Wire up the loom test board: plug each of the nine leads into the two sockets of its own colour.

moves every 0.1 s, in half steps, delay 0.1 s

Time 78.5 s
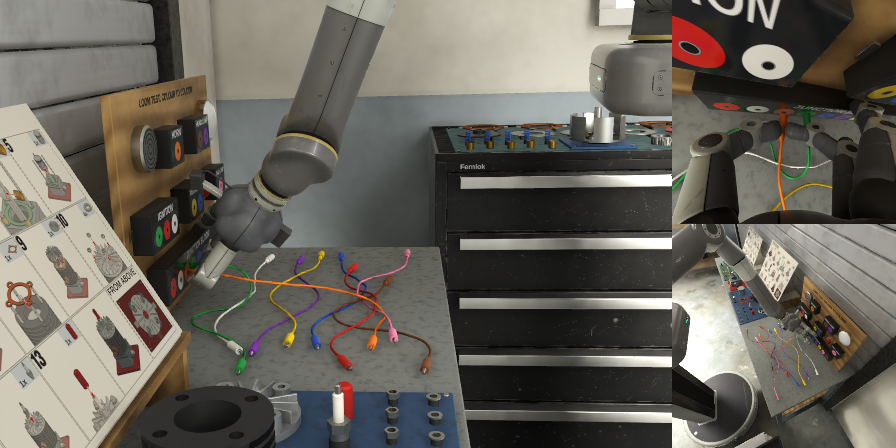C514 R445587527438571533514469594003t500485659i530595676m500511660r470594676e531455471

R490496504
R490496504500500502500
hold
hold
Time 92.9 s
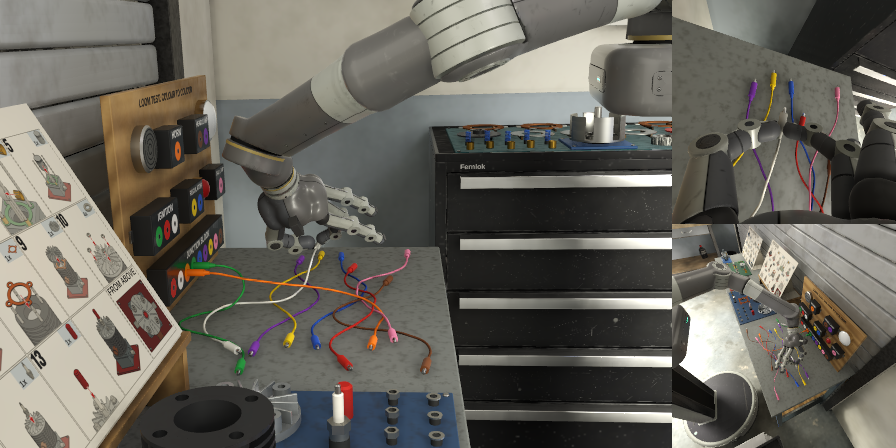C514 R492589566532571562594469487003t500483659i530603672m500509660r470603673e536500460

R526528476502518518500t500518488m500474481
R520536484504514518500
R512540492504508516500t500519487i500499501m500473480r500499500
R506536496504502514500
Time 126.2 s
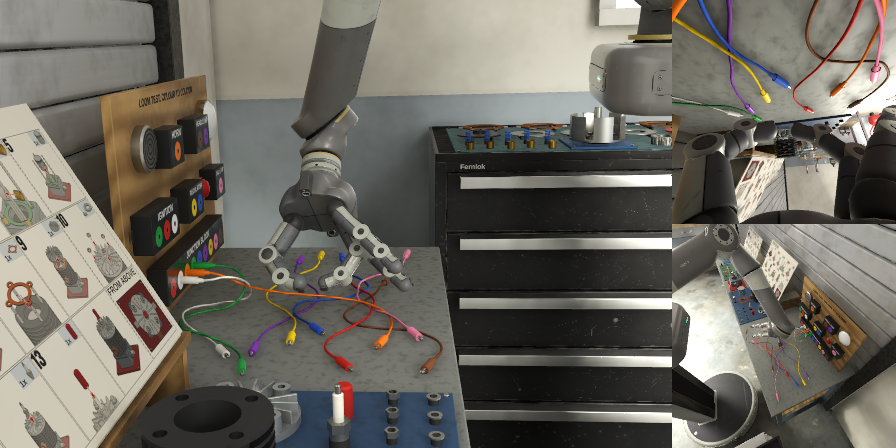C514 R489585499492575435596488474016t500479658i530624658m500519660r470625657e524456488

hold
R500500498
hold
R500500500
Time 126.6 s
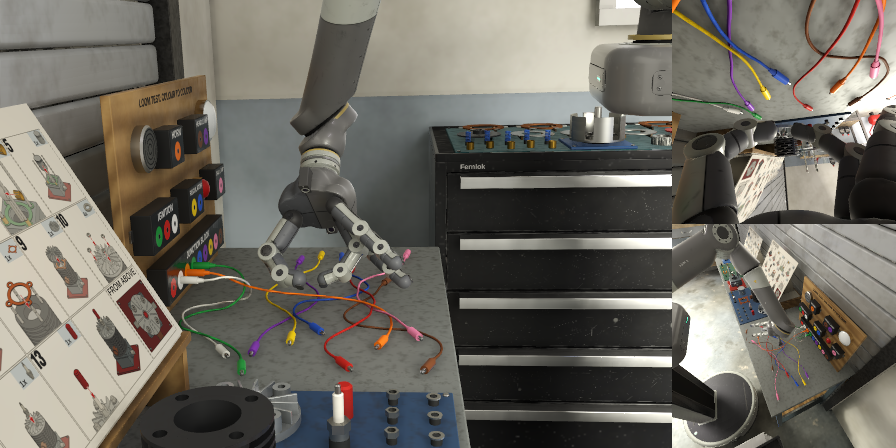C514 R489584499492575434596488475016t500479658i530624658m500519660r470625657e524456488

R500504502500496500500
R500508504500488500500
R500514506500478500500
R500520508500468500500
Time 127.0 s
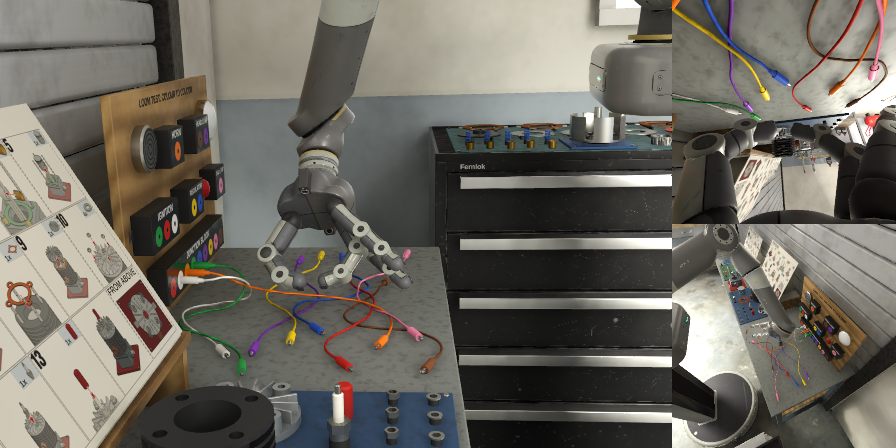C514 R489585499496575434597488481016t500479658i530624658m500519660r470625657e523459489

R500526510500460500500
R500530510500454500500
R500528508500456500500
R500526506500460500500e494550502
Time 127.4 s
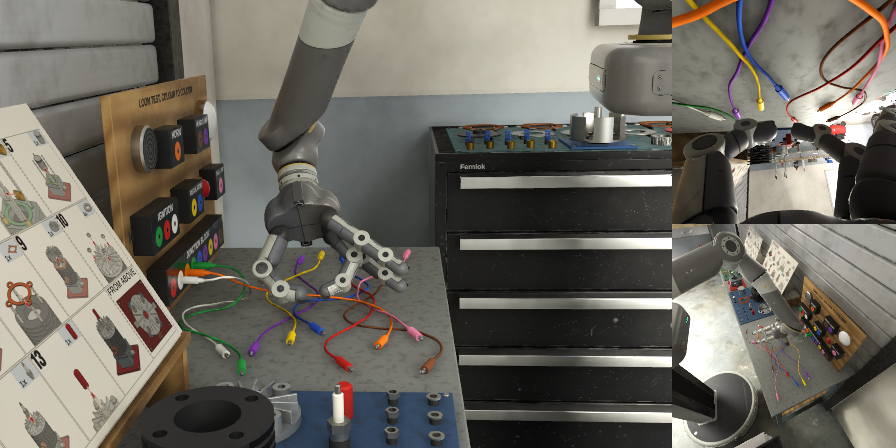C514 R489591501517575436598488512016t500479658i530623658m500519660r470625657e521470492

R500524504500466500500e496546500
R500522502500474500500
R500522504500484500500
R502522504
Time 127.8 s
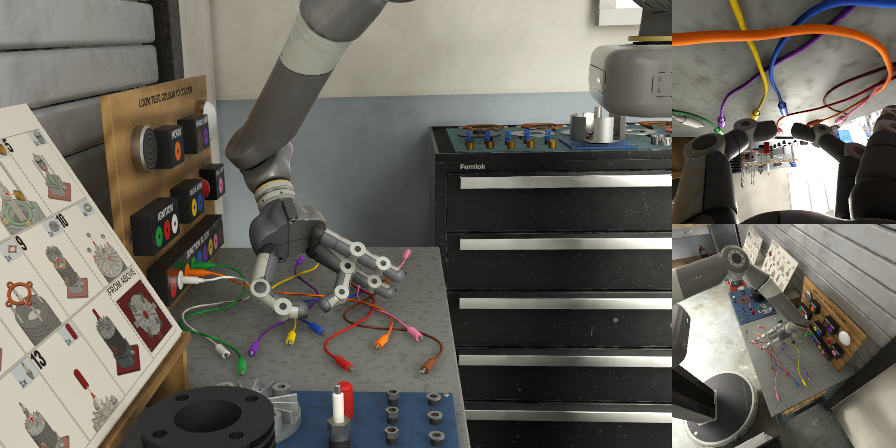C514 R490596502532575442593488535016t500479658i530623658m500519660r470625657e520478493

R502520502
R500512500500500502500t500504500m500496500
R498506498t500505500m500495500
R500504498m500495500
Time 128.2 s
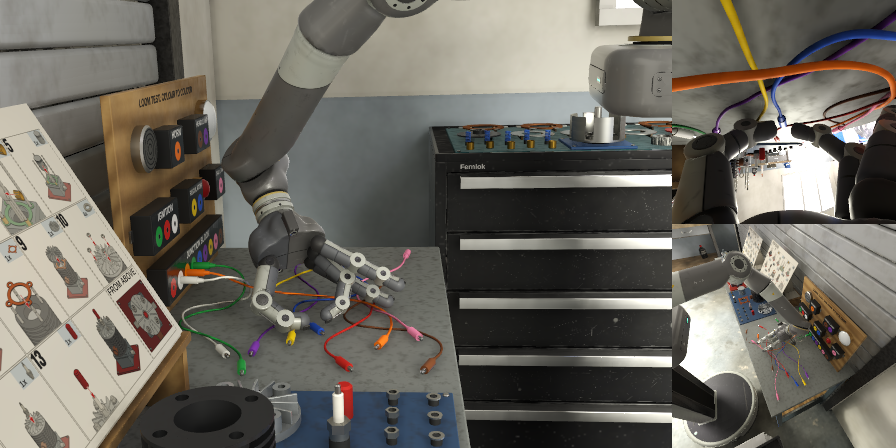C514 R490600503533575442592488537013t500481658i530623658m500517660r470625657e520481494

Rt500504500m500495500
R500502500t500504500i500501499m500495500
R500504500m500495500
R500506500t500504500m500495500
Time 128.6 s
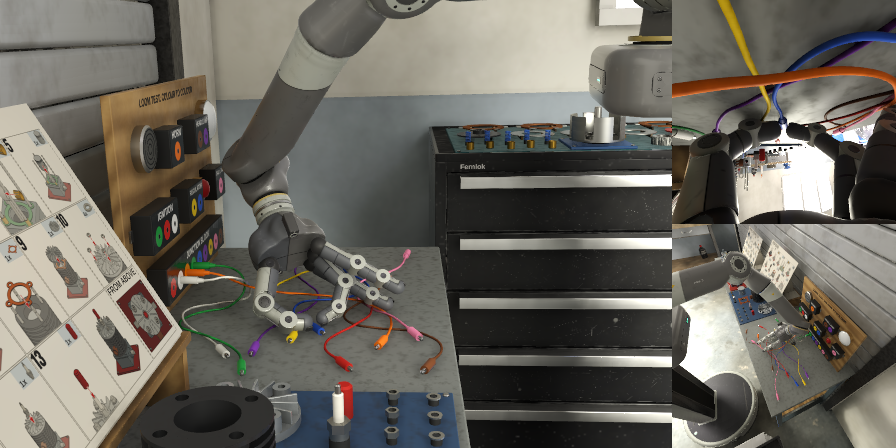C514 R490601503533575442592488537004t500485658i530623658m500512660r470625657e520481494

R500506500t500504497i500501499m500492496r500499501
Rt500513491i500498502m500478485r500496503
R502502500t500521485i500494505m500466473r500493506
R502498500t500523483i500491508m500463469r500492506
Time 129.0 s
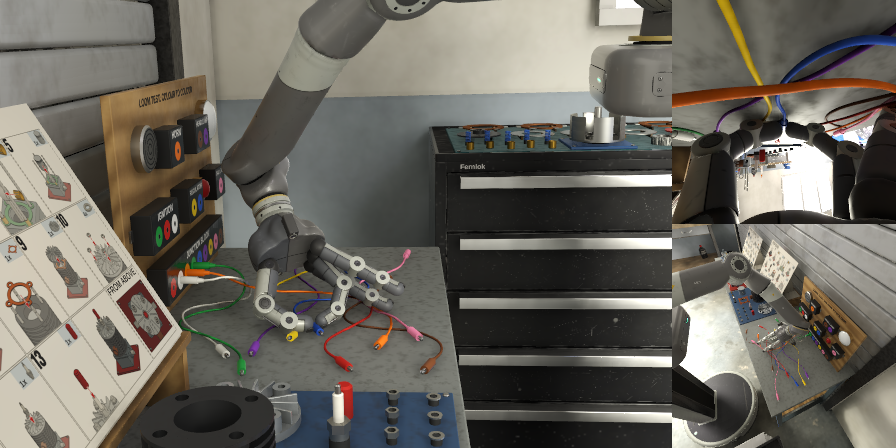C514 R490601503533575443592488537003t500486658i530623659m500512661r470622659e520481494

R500490500t500524482i500490508r500492506
R500484498i500490507r500492506
R500478498i500492506r500492505
R500474500i500493505m500463468r500492505
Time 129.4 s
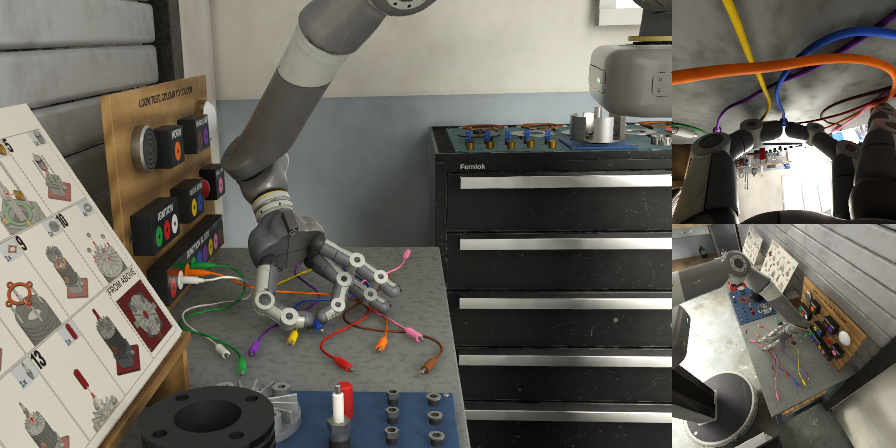C514 R490598502533575443592488537002t500486659i530612667m500511662r470613666e520478493

R500474502i500493504r500492505
R500478502i500498501r500492505
R500486500r500492505
Ri500497502r500492504
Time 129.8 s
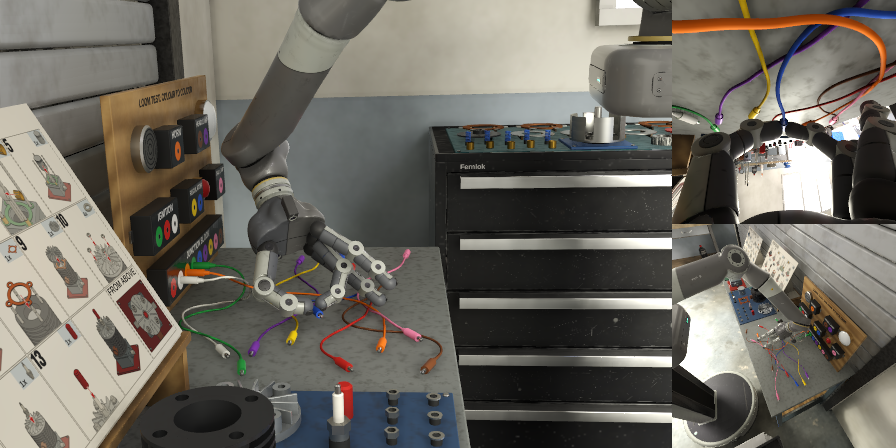C514 R490593503532575442592488537002t500486659i530606671m500511662r470603672e520475492

hold
hold
R500494502i500499500r500497501
R496486506500502498500
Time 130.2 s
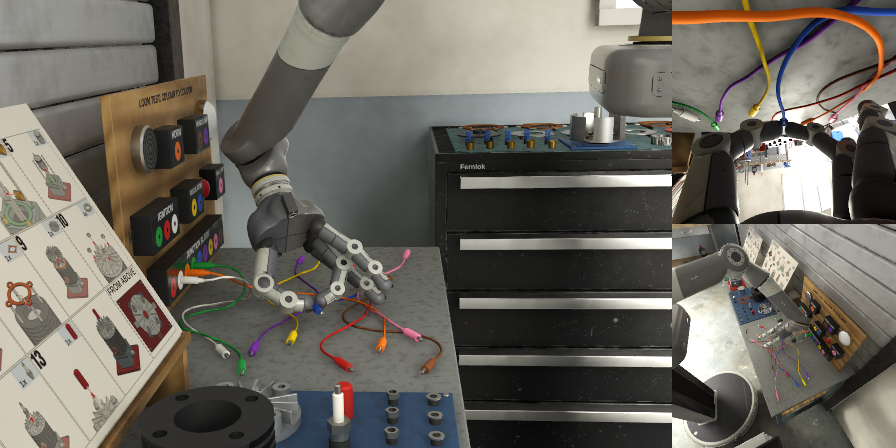C514 R490593502533575442592488537002t500486659i530603674m500511662r470597675e520474492

R488482516504512490500
R480482528506526484500i500497501
R472486538504538478500
R467492544502548478500i500495502
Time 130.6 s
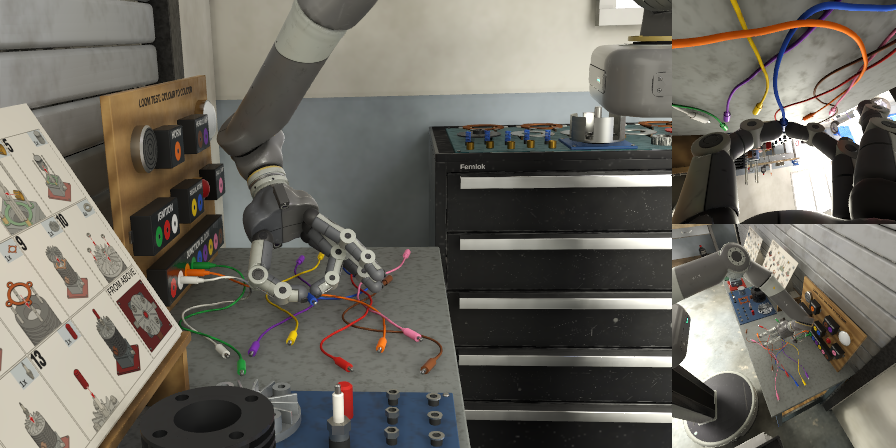C514 R486589507531574440595479523002t500486659i530601673m500511662r470595676e519473500

R467496548502556484500i500495502e493496558
R467496546500562490500e497490542
R471496544498564496500e502478532
R471498544500564500500
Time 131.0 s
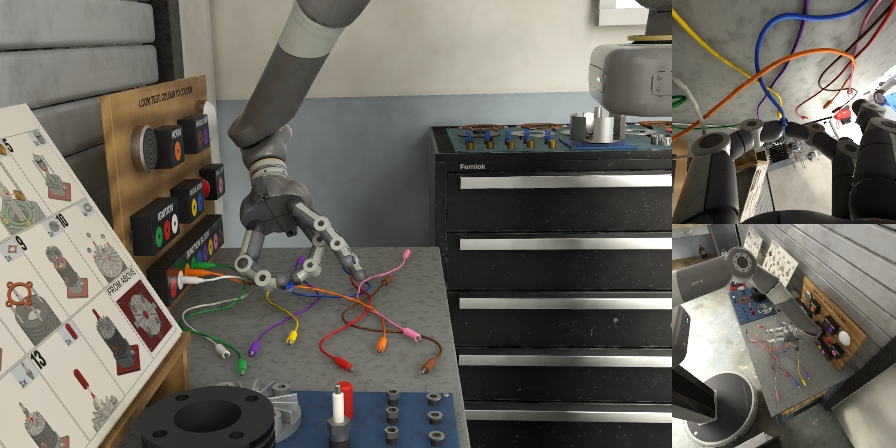C514 R479588517511572431593467481002t500486659i530596675m500511662r470595676e518471511

R473496542500564500500
R476496538500564500500
R476496538502562500500
R474498538502562500500
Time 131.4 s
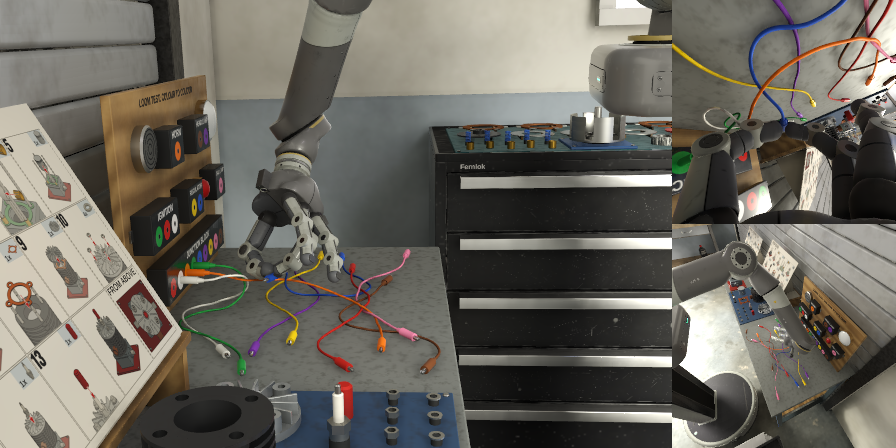C514 R472588526477571434572467439002t500486659i530596676m500511662r470595676e519463514

R472496538500564502500e506470492
R472496538500564502500e506474486
R470498538498562500500e506476488
R465498540496562498500e504482490
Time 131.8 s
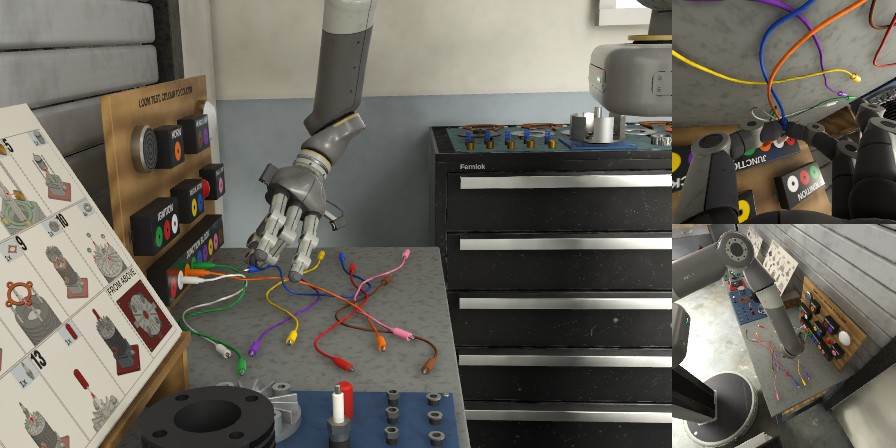C514 R465587535449571452535467412002t500486659i530596676m500511662r470595676e521458513

R463498540494556498500
R462498534494548500500
R460498525496536500500
R460500517498524500500
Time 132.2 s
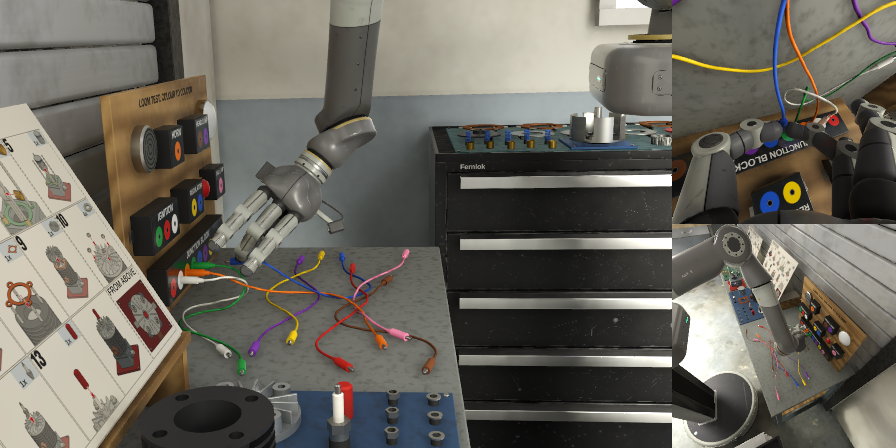C514 R457587544434570473498462407002t500486659i530596676m500511662r470595676e521455512

R468502510500512500500
R480502504
R490500500
hold
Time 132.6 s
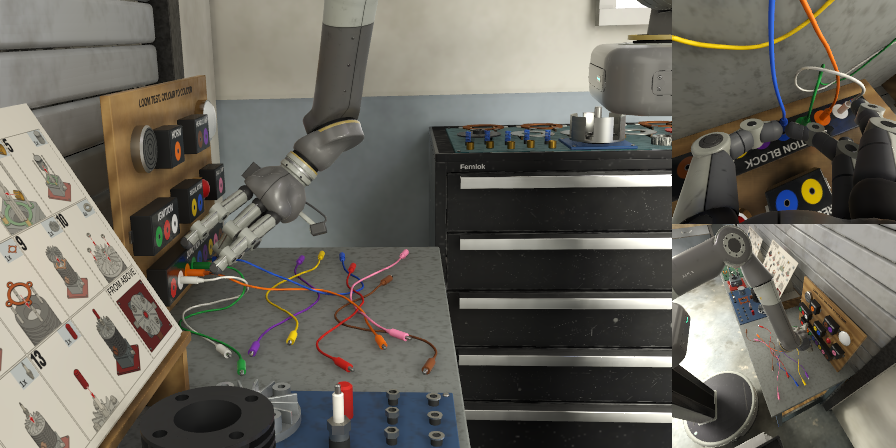C514 R450587546432570478490462408002t500486659i530596676m500511662r470595676e521456511

hold
R494498500
R490496502
R490498502
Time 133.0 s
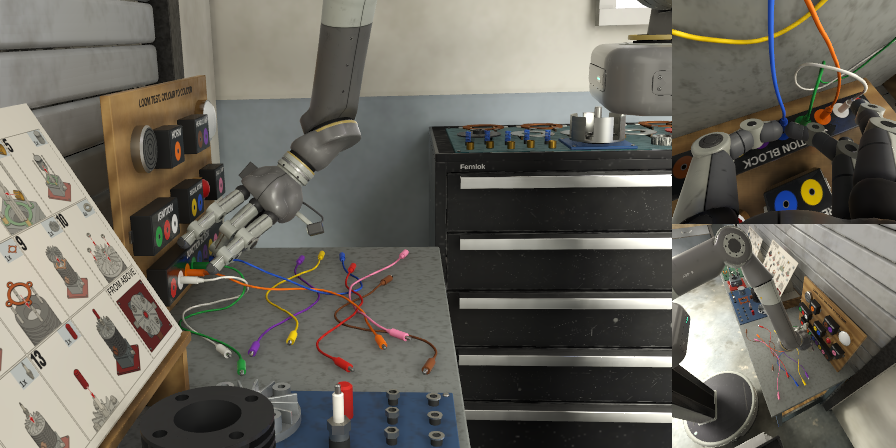C514 R449587546432570478490462408002t500486659i530596676m500511662r470595676e521456511

R490498502
R490500500
R494500500
R494500500
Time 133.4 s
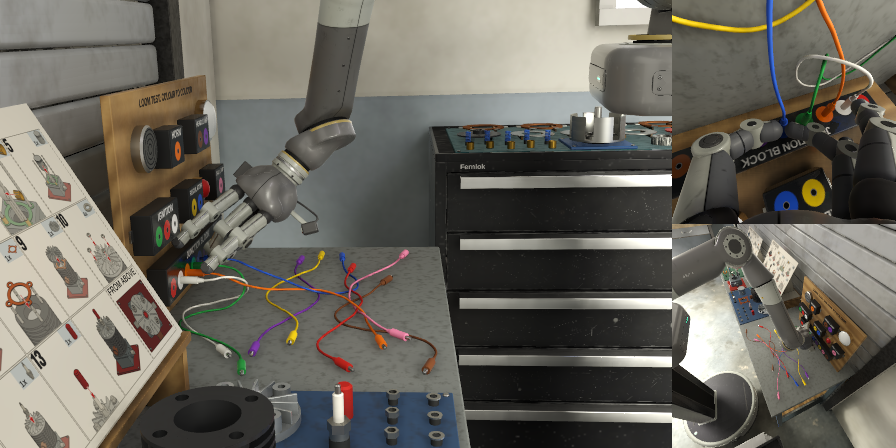C514 R448587546433570478490462408002t500486659i530596676m500511662r470595676e521457511

R494498500
R494498500
R492498500
hold
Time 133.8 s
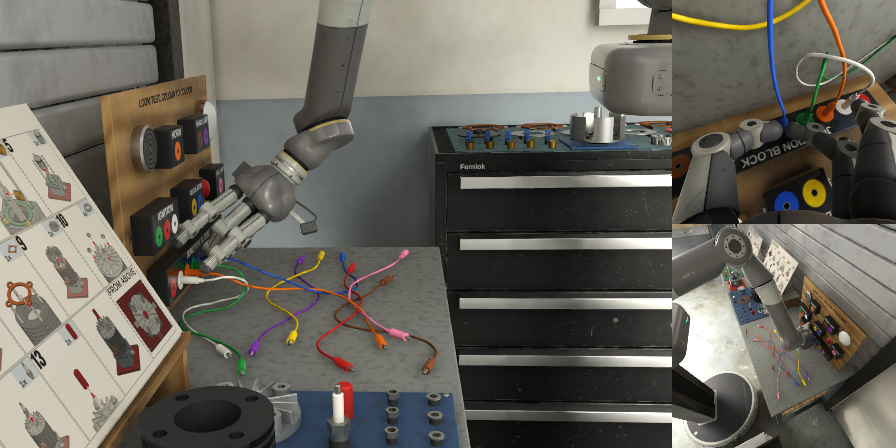C514 R447587546433571478490462408002t500486659i530596676m500511662r470595676e521457511

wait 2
R492498500
hold
R490498498
hold
R490498498
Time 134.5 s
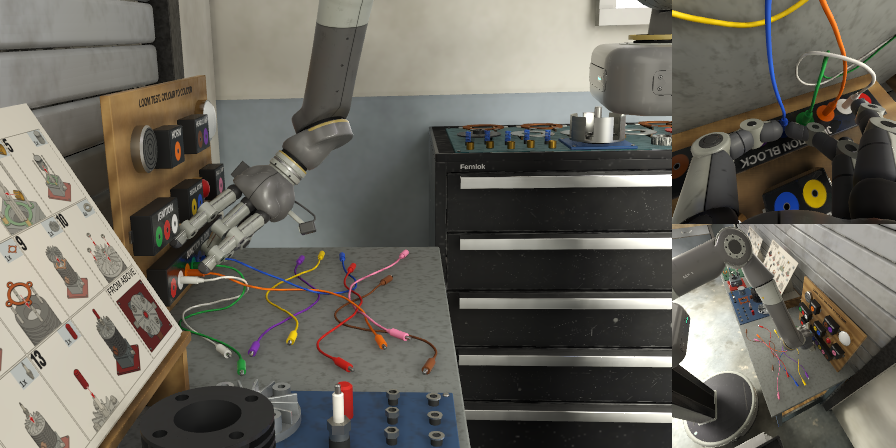C514 R447587546433571478490462408002t500486659i530596676m500511662r470595676e521457511

hold
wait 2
R496498500
R498500500t500519487m500470478
Rt500507496m500488494
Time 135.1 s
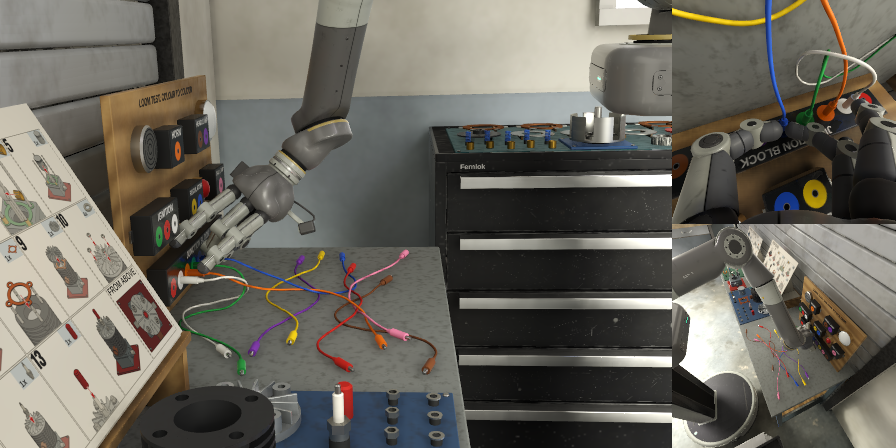C514 R446587546433571478490462408002t500486659i530596676m500511662r470595676e521457511

Rt500499500m500501500
Rt500498500m500502500
Rt500496500m500504500
Rt500495500m500505500
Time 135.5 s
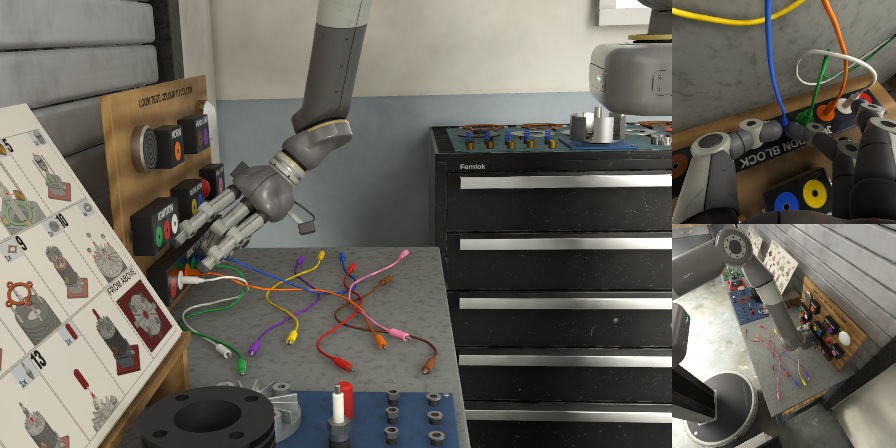C514 R446587546432570478490462408004t500485659i530596676m500512662r470595676e521457512

Rt500494499i500514493m500506499r500514493
R502500500t500497499i500520489m500504499r500520489
Ri500520488r500522486
Ri500514490r500521485
